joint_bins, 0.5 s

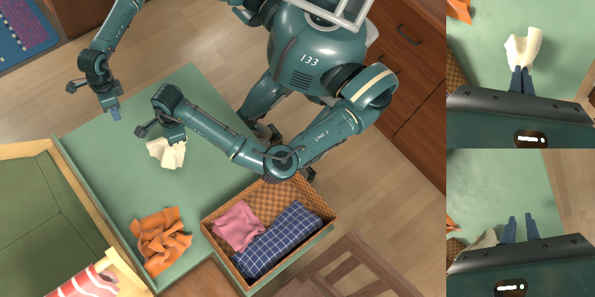R joints 100 39 -103 71 -71 80 45, 568 -230 80, 0 20 -98, -26 -94 -20, 20. L joints 90 3 -76 71 85 -103 52, 489 -40 128, 0 0 -100, -27 -96 0, 2. Torso joints 249. Base. Camera 734 437 1212, -28 -31 -91, -79 61 4

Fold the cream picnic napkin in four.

128 128 128 128 128 128 128 47 129 134 128 118 126 129 50 0 128 128 128 128
